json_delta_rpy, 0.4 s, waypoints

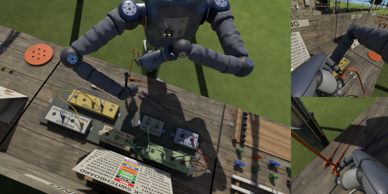R 201 -248 60, -67 -26 -69, 0 93 -36, 2, tips 15 34 124, 16 58 125, 7 45 63, -10 42 56, -22 41 51. L 257 -206 403, -58 -34 -74, -50 87 0, 3, tips 15 -33 124, 16 -57 125, 7 -45 63, -10 -43 56, -22 -42 51. Base. Camera 765 -330 1081, -41 16 -90, 19 98 9

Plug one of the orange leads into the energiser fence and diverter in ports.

{"right": {"position": {"x": 33.7, "y": 9.1, "z": 46.2}, "rotation": {"roll": 1.1, "pitch": -2.4, "yaw": -12.1}, "grip": 0.00, "thumb": {"thumb_x": 3.4, "thumb_y": 23.9, "thumb_z": -9.0}, "index": {"index_x": 3.7, "index_y": -21.2, "index_z": -9.1}, "middle": {"middle_x": -0.1, "middle_y": -0.4, "middle_z": 0.2}, "ring": {"ring_x": -0.3, "ring_y": 0.3, "ring_z": -0.3}, "little": {"little_x": 0.4, "little_y": 0.0, "little_z": -0.1}}, "left": {"position": {"x": 49.9, "y": 4.3, "z": 12.5}, "rotation": {"roll": 1.8, "pitch": 1.3, "yaw": 6.3}, "grip": 0.00, "thumb": {"thumb_x": 3.7, "thumb_y": -22.2, "thumb_z": -8.1}, "index": {"index_x": 3.8, "index_y": 21.7, "index_z": -9.1}, "middle": {"middle_x": 0.0, "middle_y": 0.0, "middle_z": -0.2}, "ring": {"ring_x": -0.2, "ring_y": -0.3, "ring_z": -0.3}, "little": {"little_x": 0.7, "little_y": 0.9, "little_z": 0.6}}}
